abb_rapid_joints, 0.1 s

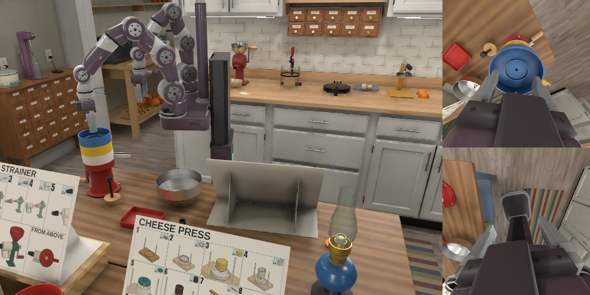R joints -31 0 10 132 1 38 30, 280 -35 1104, 0 0 -100, 0 -100 0, 94. L joints 28 8 24 101 -1 47 2, 374 380 1090, -1 -1 -100, 50 -87 0, 73. Torso joints 782. Base. Camera -299 1695 1588, 8 -91 -40, -100 -9 -1
T_ROB_R: MoveAbsJ [-31.0,-0.3,9.8,131.9,1.3,38.1,30.0], vmax, fine, tool0;
T_ROB_R: g_MoveTo 94.0;
T_ROB_L: MoveAbsJ [28.5,8.1,24.3,100.8,-1.0,46.8,2.1], vmax, fine, tool0;
T_ROB_L: g_MoveTo 73.1;
Set_torso [781.6];
Set_base [0.0,0.0,0.0];

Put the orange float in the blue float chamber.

T_ROB_R: MoveAbsJ [-31.1,-0.2,9.8,131.8,1.3,38.1,30.1], vmax, fine, tool0;
T_ROB_L: MoveAbsJ [30.0,9.6,22.0,96.9,-0.8,49.5,-6.2], vmax, fine, tool0;
T_ROB_L: g_MoveTo 33.1;
Set_base [0.1,-0.1,0.0];
